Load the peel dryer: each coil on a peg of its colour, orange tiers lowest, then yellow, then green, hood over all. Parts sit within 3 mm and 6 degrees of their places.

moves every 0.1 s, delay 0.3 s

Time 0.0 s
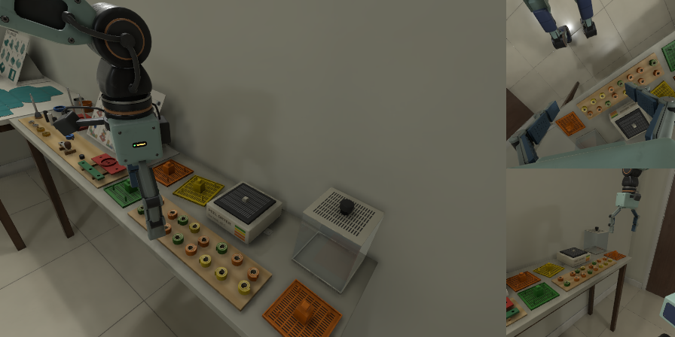C532 R461577345500600500449500586138e396484292

hold
B504499504
B514497514
B528495528
B542493541
B552492551
B557491557
B560491560
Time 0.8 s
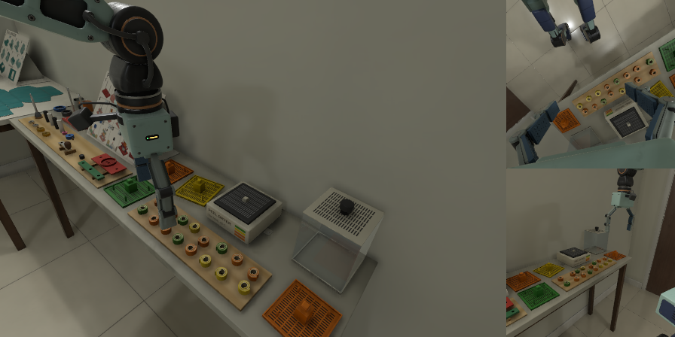C532 R465577353500600500444500583138e401484295

B560492560
B555492555
B547493548
B536494536
B522496523
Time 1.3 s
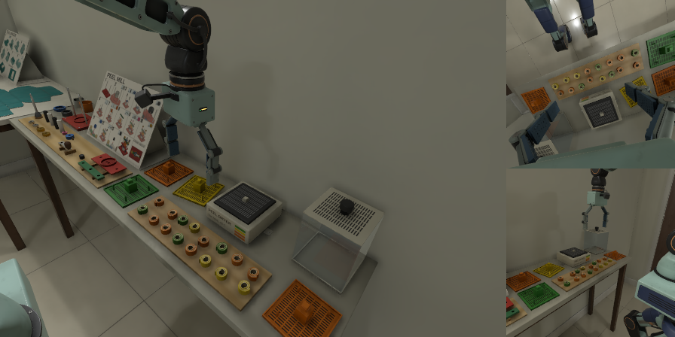C532 R475578384500600500428500569138e424484313

B509498510
hold
hold
R505504495500500500460 B501500501
R512508489500501500460
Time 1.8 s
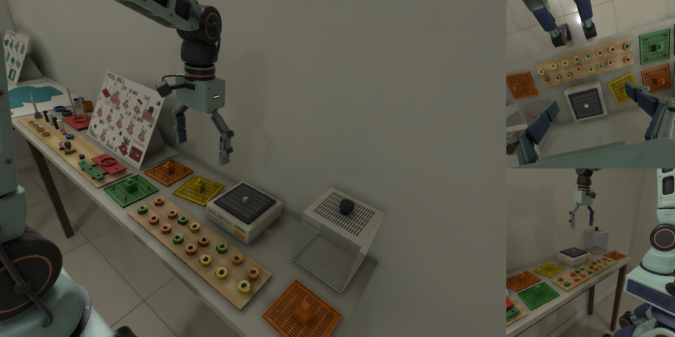C532 R477578398500600500421500561138e435484325

R522514481500501500460
R528518473500501500460
R533522468500501500460
R535523468500501500460
R536523466500501499461
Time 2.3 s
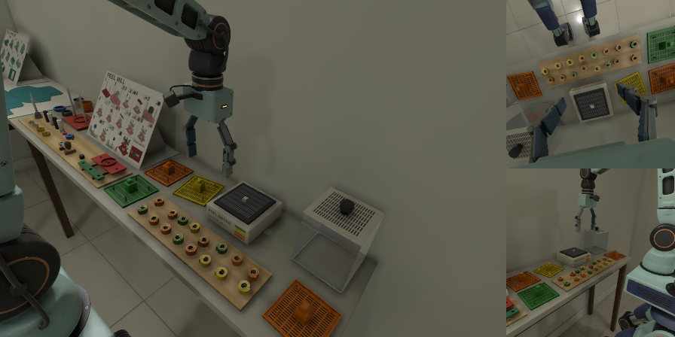C532 R485583390500600500422500562098e437484324

R536523466
R535523466500501499500
R536524467
R535523467499501499500
R535523467499501499500
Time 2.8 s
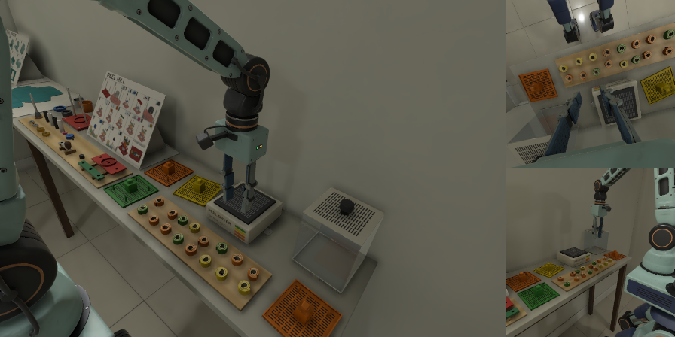C532 R505596373500600500423500564045e443485326

R536524467
R536524467500501499500
R535524466
R534524467500501499500
R533524470
